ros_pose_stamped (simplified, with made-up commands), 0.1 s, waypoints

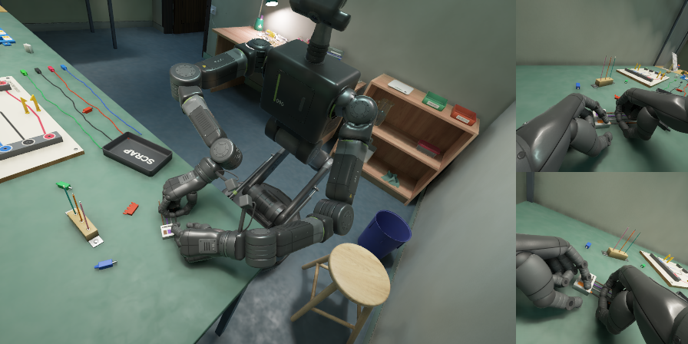R 609 55 0, 25 10 -96, 90 -40 19, 0, tips 17 41 106, 19 53 108, 7 45 63, -10 43 56, -22 42 51. L 615 102 13, -17 -77 -62, -94 31 -13, 3, tips 17 -30 123, 24 -59 124, 5 -37 71, -9 -35 64, -20 -36 60. Base. Camera 859 400 597, -65 -37 -66, -66 71 24
right_pose: {position: {x: 0.6090, y: 0.0546, z: 0.0004}, orientation: {x: 0.828, y: 0.545, z: 0.131, w: 0.027}}
right_gripper: {position: 0.0000}
right_thumb: {thumb_x: 0.0166, thumb_y: 0.0406, thumb_z: 0.1063}
right_index: {index_x: 0.0189, index_y: 0.0528, index_z: 0.1081}
right_middle: {middle_x: 0.0067, middle_y: 0.0452, middle_z: 0.0626}
right_ring: {ring_x: -0.0101, ring_y: 0.0434, ring_z: 0.0557}
right_little: {little_x: -0.0221, little_y: 0.0416, little_z: 0.0508}
left_pose: {position: {x: 0.6153, y: 0.1024, z: 0.0128}, orientation: {x: 0.503, y: -0.746, z: 0.301, w: 0.317}}
left_gripper: {position: 0.0034}
left_thumb: {thumb_x: 0.0172, thumb_y: -0.0297, thumb_z: 0.1229}
left_index: {index_x: 0.0243, index_y: -0.0594, index_z: 0.1238}
left_middle: {middle_x: 0.0053, middle_y: -0.0367, middle_z: 0.0708}
left_ring: {ring_x: -0.0090, ring_y: -0.0347, ring_z: 0.0641}
left_little: {little_x: -0.0204, little_y: -0.0358, little_z: 0.0600}
base: {forward: 0.0000, left: 0.0000, turn_left: 0.000}

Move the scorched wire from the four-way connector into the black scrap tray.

right_pose: {position: {x: 0.6087, y: 0.0489, z: -0.0007}, orientation: {x: 0.830, y: 0.542, z: 0.130, w: 0.027}}
right_thumb: {thumb_x: 0.0157, thumb_y: 0.0495, thumb_z: 0.1007}
right_index: {index_x: 0.0211, index_y: 0.0430, index_z: 0.1015}
right_middle: {middle_x: 0.0066, middle_y: 0.0454, middle_z: 0.0631}
right_ring: {ring_x: -0.0102, ring_y: 0.0436, ring_z: 0.0553}
right_little: {little_x: -0.0217, little_y: 0.0416, little_z: 0.0508}
left_pose: {position: {x: 0.6144, y: 0.1056, z: -0.0011}, orientation: {x: 0.510, y: -0.745, z: 0.290, w: 0.318}}
left_gripper: {position: 0.0029}
left_thumb: {thumb_x: 0.0134, thumb_y: -0.0286, thumb_z: 0.1239}
left_index: {index_x: 0.0220, index_y: -0.0578, index_z: 0.1239}
left_middle: {middle_x: 0.0053, middle_y: -0.0365, middle_z: 0.0711}
left_ring: {ring_x: -0.0091, ring_y: -0.0347, ring_z: 0.0638}
left_little: {little_x: -0.0199, little_y: -0.0359, little_z: 0.0599}
base: {forward: 0.0000, left: -0.0002, turn_left: 0.000}
